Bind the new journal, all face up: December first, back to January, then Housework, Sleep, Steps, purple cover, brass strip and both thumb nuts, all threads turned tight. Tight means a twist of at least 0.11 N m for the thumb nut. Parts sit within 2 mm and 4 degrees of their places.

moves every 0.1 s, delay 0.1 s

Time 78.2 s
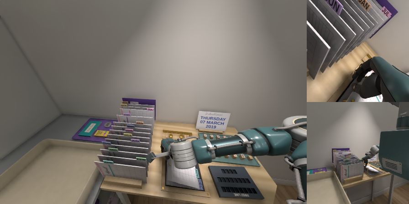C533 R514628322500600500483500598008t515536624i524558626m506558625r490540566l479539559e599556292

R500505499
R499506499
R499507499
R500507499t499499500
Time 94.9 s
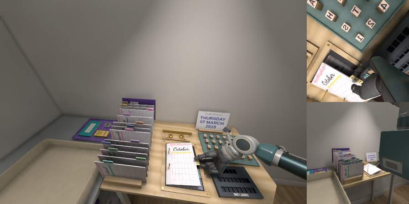C533 R554632318408539512537592489014t515533625i524562625m506562625r490540565l479539559e623565243

R498503499498500483500
R502499500499501487500
R508496498
R515496497500500499500
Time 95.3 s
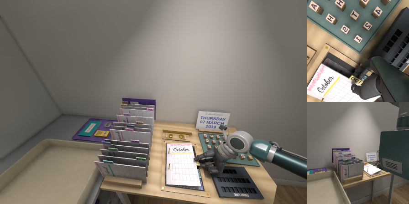C533 R556633318416553512552585487014t515533625i524562625m506561625r490540566l479539559e623565245

R517496497
R512491498
R504484498501499499500m500501500
R494478500504493495500
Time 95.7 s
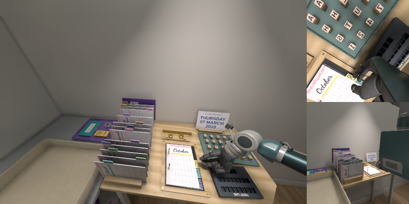C533 R561629317416554511552584488014t515533625i524562625m506561625r490541566l479539559e623563242

R484476501507486491500t500503500i500498500m500498500
R467474500509481488500t500504499i499500500m500499500
R451472499510478486500t501511497i499497499m500495498r500500499l500500499
R443471497511478486500t500501500i500499500m500499500r500500501l500500501
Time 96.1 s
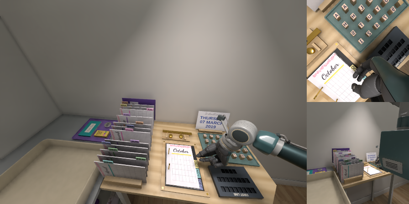C533 R549619317425566498565575513007t515538624i523561625m506559625r490541566l479539559e622564251

R442471495510479487500t500505498i500498499m500497499r500500499l500500499e484496551
R443470493510479488500t501510496i499495499m499495498r500500497l500500497
R445468491510479488500t500497501i500501501m500501501r499500500l500500501
R446466489511479487500t500499500i500501500m500500501r500500501l500500501
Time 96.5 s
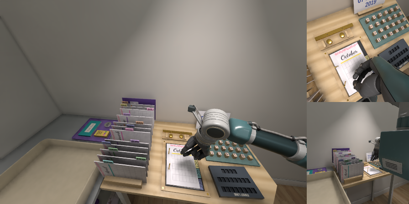C533 R527606314441580488569557544000t516544622i523557624m506555624r490540564l479539558e612561275

R446464489511478487500t499491503i501501501m500503502r500500502l500500502
R445464489511477486500
R444467490512476485500e439457548
R441472493513474485500e434444536
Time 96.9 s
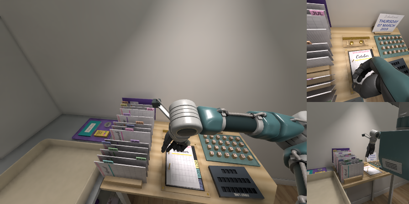C533 R505592310464592487559533574007t515536624i524559625m506558626r490540566l478539560e589548298

R439479496513474485500e430442525
R438490500513475485500e426458519
R439498503513477486500
R445506504511480488500
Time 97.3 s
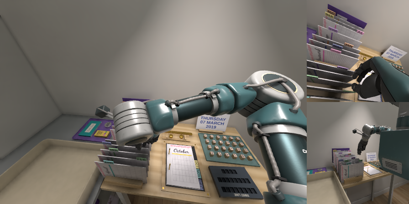C533 R482588311489599497532507595008t515536624i524558625m506558626r490540566l478539560e559530308

R452510504509483490500
R463512503507487493500
R473510501505490495500
R485506500
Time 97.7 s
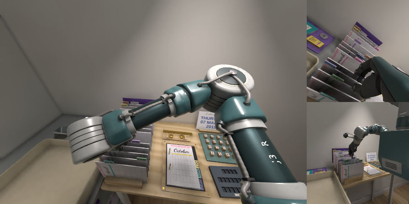C533 R466592312501600506512494599008t515536624i524558625m506558626r490540566l478539560e540529310

hold
hold
hold
hold
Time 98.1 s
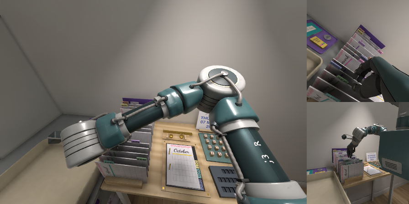C533 R465592313501600507511493599008t515536624i524558625m506558626r490540566l478539560e539529310

R490505500
R481510500
R480515500
R485517500
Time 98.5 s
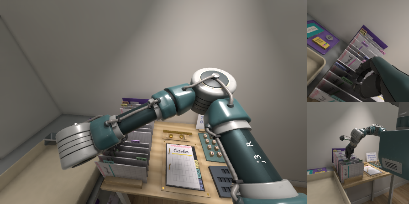C533 R459596313501600506511494599008t515536624i524558625m506558626r490540566l478539560e533532310

R493516500e492518505
R498513499e498520506
R500508499e501513504
R500504499
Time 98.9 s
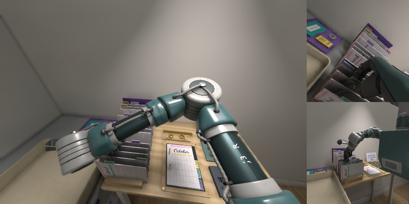C533 R457602313501600506511494599008t515536624i524558625m506558626r490540566l478539560e531538312

hold
hold
Rt500504500i500497500m500497500
Rt500506500i500495500m500495500
Ri500495500m500494500
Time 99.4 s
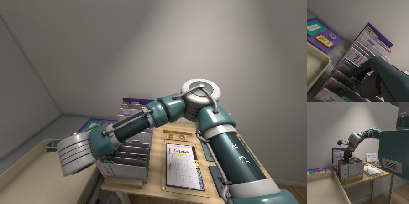C533 R457602313501600506511493599005t515537625i524557625m506557626r490540566l478539560e531539312

Rt500505500i500495500m500495500
Rt501509497i499496499m500496498l500500499
Rt502518493i498493497m500493495r500500497l501500497
Rt503524489i497490495m499490493
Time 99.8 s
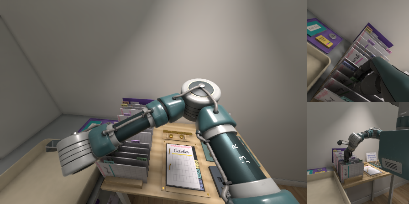C533 R457602313501600506511493599000t515540625i524554626m506554626r490540566l478539559e531538312

Rr500500497l501501497
Rt503523490i497488495m499488494r500500497l501500498
Rl500500498
Rr500500497l500500498
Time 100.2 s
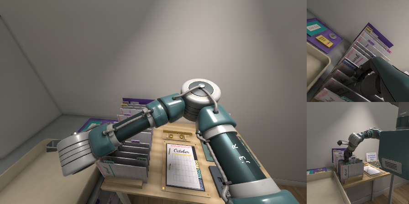C533 R457602313501600506511493599000t515541624i523554625m505554625r490540561l479540555e531539312

R499497499
R500485499499499500500r500501497l500501498
R501470499497499500500e509484496
R506456499496500500500e515466490
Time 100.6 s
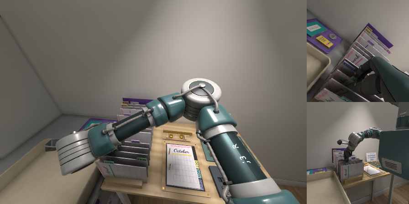C533 R457598313501600505510495599000t515541624i523554625m506554626r490541558l479540553e533535311

R511446498495501501500r499501498l500501498e522459486
R517440497e528454481
R522439497e531457478
R524441497499501501500r500502499e532459474
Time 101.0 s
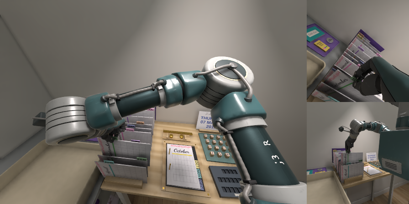C533 R463576312500600500511500599000t515541624i523554625m506554626r490542556l478542551e543517304

R526446497497503504500e536472478
R536459501491510511500e550493487
R548472506486516518500e565513492
R559483510484518520500e574526490
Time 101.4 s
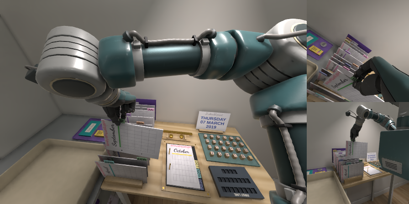C533 R479554313484598490523514596000t515541624i523554625m506554626r490543556l478542551e564512297

R564489510485516519500e575531483
R565495509485516518500e572536477
R565501509485516517500e566539471
R564509510484516517500e560542466
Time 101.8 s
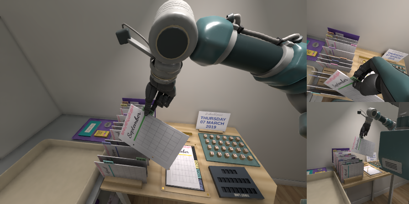C533 R505551317454586477537542583000t515541624i523554625m506554626r490543556l478542551e594526287

R563516510484517518500e554543460
R560526510483518518500e547545458
R557534509483518518500e539546457
R551542509482518518500
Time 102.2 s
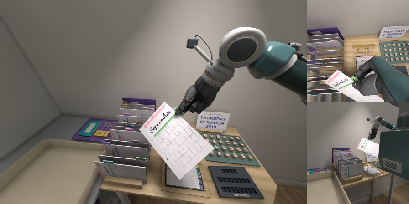C533 R529561321427563474540571558000t515541624i523554625m506554626r490543556l478542551e613545270

R546548508483518517500
R540553507483518516500
R535555507484518516500
R530558507484518516500
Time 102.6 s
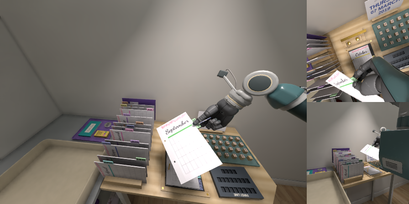C533 R545579325410539481532589532000t515541624i523553625m506554626r490543556l478542551e621558253

R526559506484517515500
R518555505485516513500
R511549503487515512500
R503539501489513510500
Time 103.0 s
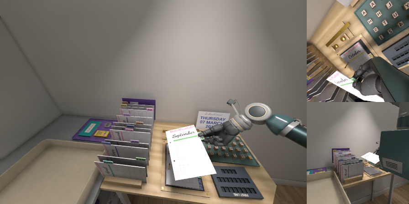C533 R554604329401514501514599502000t515541624i523553625m506554626r490543556l478542551e623563247

R498528500491510507500
R497514499495506503500
R498505499
hold
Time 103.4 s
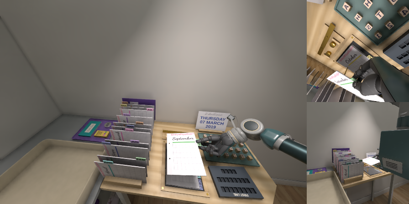C533 R554612329401507510507599492000t515541624i523553625m506554626r490543556l478542551e623564247

hold
hold
hold
R498498499
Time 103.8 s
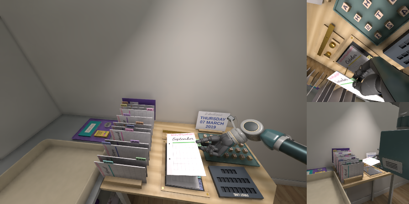C533 R554612329401508510507599492000t515541624i523553625m506554626r490543556l478542551e623564247

R498498499500500501500
hold
hold
R499509498501500501500
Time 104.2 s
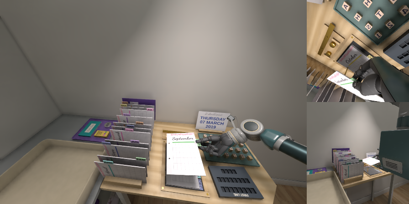C533 R554611329401507510506599492000t515541624i523553625m506554626r490543556l478542551e623564247

R499519498502500502500
R500524498502500503500
R500523498502500502500t503523490i498490496
R500521498502501501500
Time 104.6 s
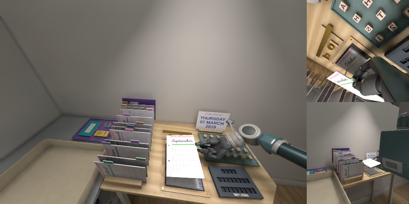C533 R554619329401504510503600495000t515541624i523553625m506554626r490543556l478542551e622566248

R501518498502501501500
R502512498e500499502
R502506499
R502502499
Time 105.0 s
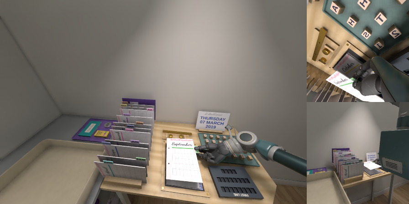C533 R555626329401502511502600497000t515541624i523553625m506554625r490543556l478542551e622567249

R502502498
hold
hold
hold
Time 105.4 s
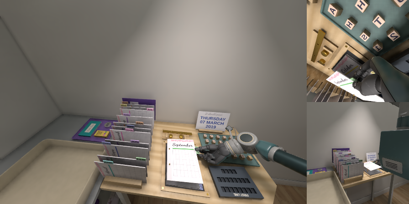C533 R556626329401502511502600497000t514541624i523553625m506554626r490543556l478542551e622567249

hold
R499504499499500493500
R498508499498500485500
R497508499497500477500
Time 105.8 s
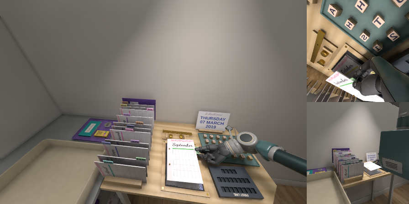C533 R556628329401509511509600496000t514541624i523553625m506554626r490543556l478542551e622566249

R496507500497500474500
R497504500498500482500
R498501500499500492500
hold
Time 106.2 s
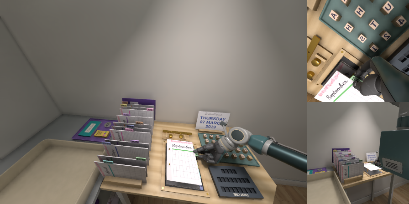C533 R556632329408537510536593493000t514542624i524554626m506554626r490543556l478542551e622565252

Ri498488495m499486493
hold
hold
R499500499
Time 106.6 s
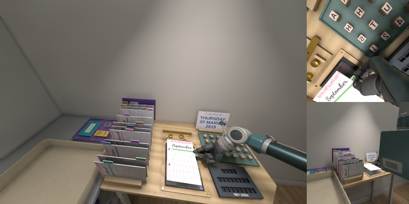C533 R555632329408538510537593492000t514542624i525554626m503554626r490543556l478542551e622565252

R499501499
hold
hold
hold
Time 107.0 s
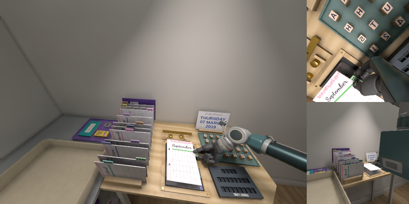C533 R555632329408537510537593492000t514542624i525554626m503554626r490543556l478542551e622565252

hold
R500499500
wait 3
Rt502521491i496487495m502486492
hold
hold
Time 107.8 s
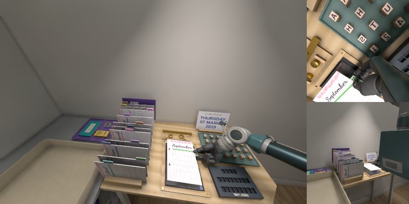C533 R556632329408537510537593492000t514542624i525554626m504554626r490543556l478542551e622565252

hold
R499500499500501499500
R499500499501502499500
hold
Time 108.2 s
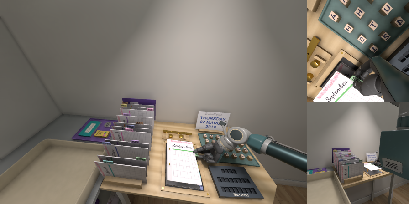C533 R556632329408538511537593492000t514541624i525554626m504554626r490543556l478542551e622565252

R499499498500501500500
Ri495486493
hold
hold
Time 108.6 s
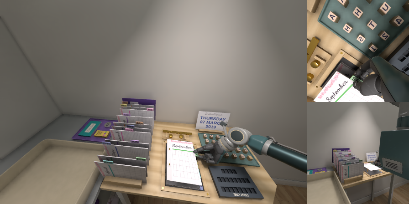C533 R556632329408537512537593492000t514541624i522553625m504554626r490543556l478542551e622565251

R499500499500501499500t504521491i498488495m501486492
R499499499500503500500
R499499499500504500500
R500499498500504500500
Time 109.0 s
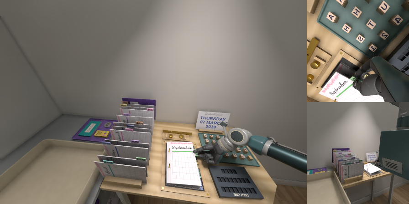C533 R555632329409537515536593491000t514541624i522553625m509554626r490543556l478542551e622565251

R500500498500503500500
R500500499500502500500
hold
hold
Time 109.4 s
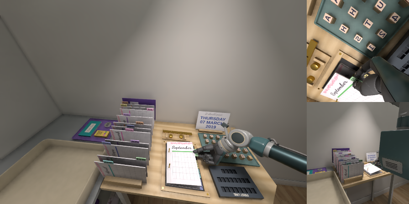C533 R556632329409537518536593489000t514541624i522553625m509554626r490543556l478542551e622565250

R499499500500496500500t502517494i499491497m497489494
R499499500500491498500t501506498i500497499m499497498
R498501500499493490500t500499500i500501500m500501500
R498503499498497483500t500499500m500501500
R502500498499500487500t500499500i499502500m500501500
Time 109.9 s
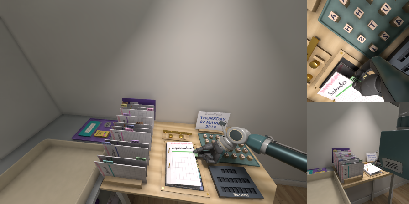C533 R555633329412546510545589492001t514539625i523554626m509555626r490543556l478542551e621565254

R508496498t500498499i499502499m500502499
R515495497500500499500t500495500i500506500m500506499r500499501l500499501
R516496497t501493500m499506499r500499502
R511491498t501496500i501504500m498504500r500498506l500499504
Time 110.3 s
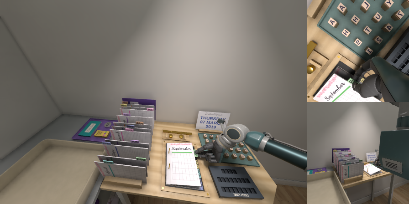C533 R560632328416553509552585491009t514535624i522559625m509560625r490543556l478541551e622564252

R504483499501499499500m498501500r500499504
R496474503504494495500r500499507l501499506
R489468508508489491500t500503500i501498500m499497500r500499506l501499505
R477462517511485488500t500504499i501499500m499498499r500499504e494491523
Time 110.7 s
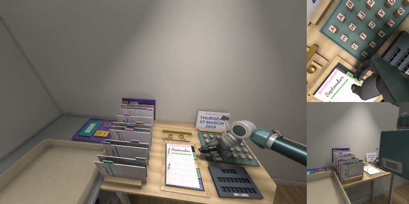C533 R561623329419558506558581501013t515533624i523561625m507561625r490541565l479539558e622562252

R467459523512483486500t501511497i500496499m499495498r500500499l501500500e490488535
R460459527512484487500t500501500i500499500m500499500r500500501l500500501e484487542
R458462527511485488500t501506498i499496499m500496499r500500499l500500499e479486545
R457462526510486488500t499495502i500500501m500500501r500500501l500500501
